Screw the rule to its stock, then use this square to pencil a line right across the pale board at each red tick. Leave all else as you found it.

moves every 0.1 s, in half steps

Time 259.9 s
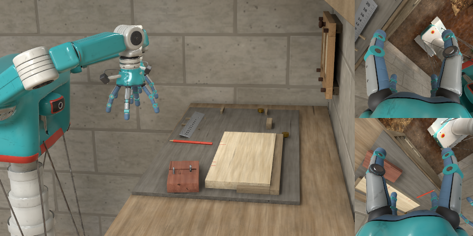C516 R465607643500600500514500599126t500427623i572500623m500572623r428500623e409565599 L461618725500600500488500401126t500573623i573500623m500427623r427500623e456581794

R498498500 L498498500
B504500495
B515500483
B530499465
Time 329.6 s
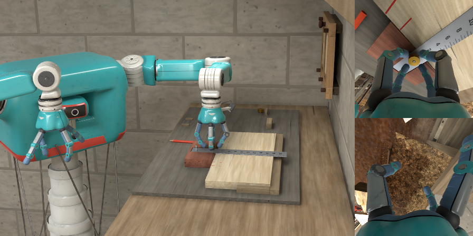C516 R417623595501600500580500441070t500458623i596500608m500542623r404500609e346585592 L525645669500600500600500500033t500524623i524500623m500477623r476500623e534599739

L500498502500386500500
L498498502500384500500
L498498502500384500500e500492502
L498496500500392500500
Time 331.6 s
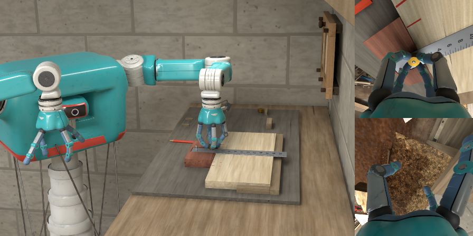C516 R417623595501600500580500441070t500458623i596500608m500542623r404500609e346585592 L525646668500600501600500501018t500516622i516500622m500484622r484500622e534598739

L498496502498614500500
L498496502500614500500
L498496502500614500500
L498496502500616500500t500483490i477500486m500523486r524500485
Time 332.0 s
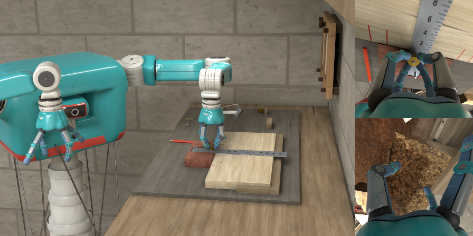C516 R417623595501600500580500441070t500458623i596500608m500542623r404500609e346585592 L525646668500600501566501425018t500516622i516500622m500484622r484500622e534599739

L498496502498614500500t500484491i479500487m500521487r522500486
L498496502498614500500r522500487
L498496502500614500500
L498496502500614500500
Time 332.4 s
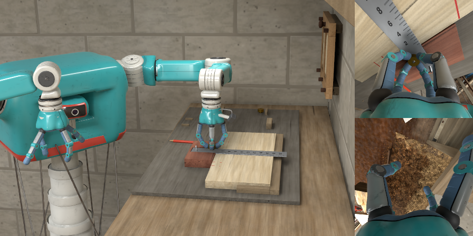C516 R417623595501600500580500441070t500458623i596500608m500542623r404500609e346585592 L525646669500600501487501401018t500516622i516500622m500484622r484500622e534599739

L500496502498614500500
L500496502498614500500
L498496500500614498500e500494500
L498496500500614500500
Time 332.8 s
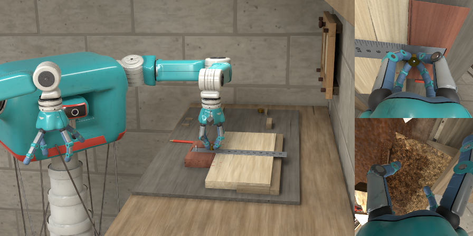C516 R417623595501600500580500441070t500458623i596500608m500542623r404500609e346585592 L525646669500600501417501445018t500516622i516500622m500484622r484500622e534599739

L498496500500614500500
L498496500500614500500
L498496500498616500500
L498496502498614500500
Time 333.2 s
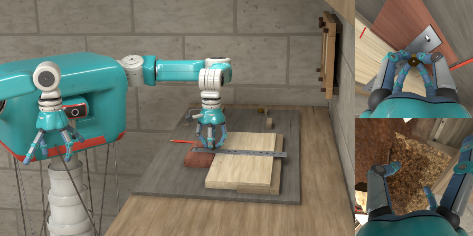C516 R417623595501600500580500441070t500458623i596500608m500542623r404500609e346585592 L525646668500600500404500526018t500516622i516500622m500484622r484500622e534599739

L500496502500614500500
L500496502500614500500
L498496502500614500500
L498496502500614500500
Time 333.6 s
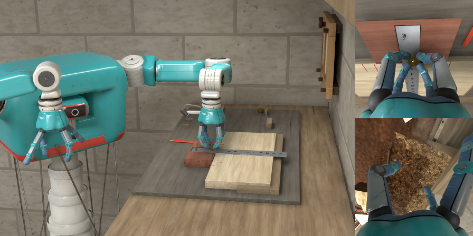C516 R417623595501600500580500441070t500458623i596500608m500542623r404500609e346585592 L525646669500600500456499590018t500516622i516500622m500484622r484500622e534600739

L498496502500608500500
L498494502500568500500
Li479501488m500522487r522501487
hold
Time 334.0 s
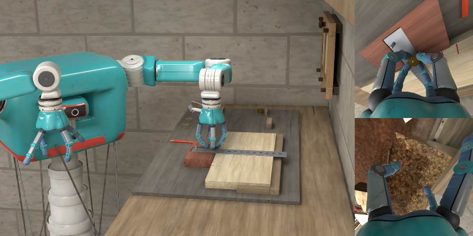C516 R417623595501600500580500441070t500458623i596500608m500542623r404500609e346585592 L525646669500600501495499600018t500516622i516500622m500484622r484500622e534600739

hold
Lt500492496i489501494m500512494r512501494
L498496500500494500500t500499500i499500500m500501500r501500500
L498496500500486500500t500501500i501500500m500499500r499500500
L498496502500472500500t500502500i502500500m500497500r498500500
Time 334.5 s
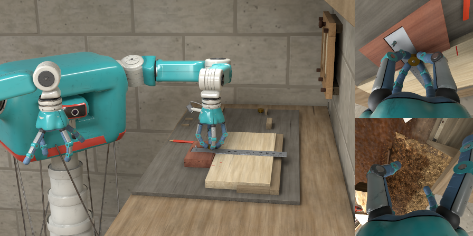C516 R417623595501600500580499441070t500458623i596500608m500542623r404500609e346585592 L525646669500600501488499599022t500518623i518500622m500482623r482500623e534600739

L500496502500436500500t500503499i503500499m500497499r497500499
L500498502500402500500
L498498502500388500500t500502500i502500500m500498500
L498498502500386498500t500502501i502500501m500498501r497500501
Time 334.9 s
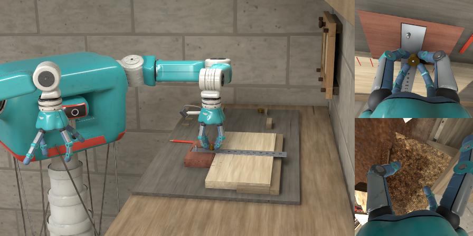C516 R417623595501600500580500441070t500458623i596500608m500542623r404500609e346585592 L525646669500600501426499567027t500521622i520500622m500480622r480500622e534600739

L500496500500386498500t500502501i502500501m500498501e500492500
L500496500500384500500t500502500i502500501m500498501r497500501
L498496502500384500500
L498498502500386500500t500501500m500498500
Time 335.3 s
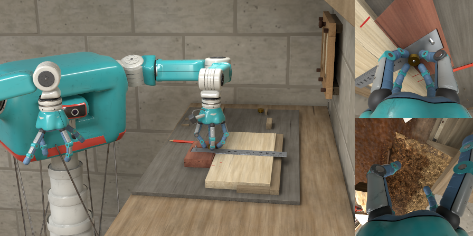C516 R417623595501600500580499441070t500458623i596500608m500542623r404500609e346585592 L525646669500600501401500487031t500523623i522500623m500478623r477500623e534599739

L500498502500386500500i501500500m500499500
L500498502500384500500
L498496502500384500500
L498496500500386500500
